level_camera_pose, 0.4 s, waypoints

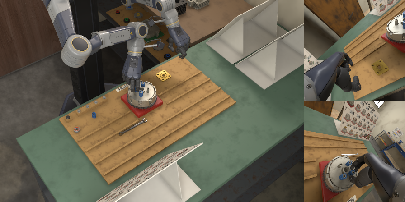R -25 1200 1095, 0 100 -4, -13 -4 -99, 17, tips 15 30 124, 24 61 125, 6 62 125, -10 43 56, -22 42 51. L 155 1201 1298, 2 100 -2, -61 3 79, 23, tips 16 -21 106, 17 -73 107, 6 -43 74, -10 -40 67, -21 -39 60. Base. Camera 1303, 3 76 65, 100 -3 0
R494800524500600496487496401017t500500500i500500500m500500500r500500500l500500500 L539800575502600498439503579023t500500500i500500500m500500500r500500500l500500500 B500500500

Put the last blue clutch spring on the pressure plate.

R494800524500600496487496401023t500498500i500504500m500504500r500497508l501497505 L539800575502600498438503579023t501500500r500500499l501500500
